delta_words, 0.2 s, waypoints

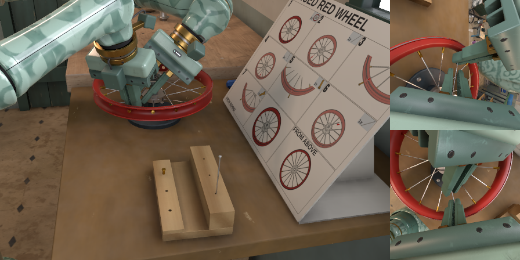R -106 331 666, 11 94 33, 95 0 -31, 3. L -94 328 702, -63 73 -27, -77 -62 12, 10. Base. Camera 406, 2 50 87, 100 -3 0

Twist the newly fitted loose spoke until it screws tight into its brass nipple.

R near 1 tipaway 0 close 3 L left 1 up 2 tipaway 1 ccw 1 tipleft 4 close 10 B500500500
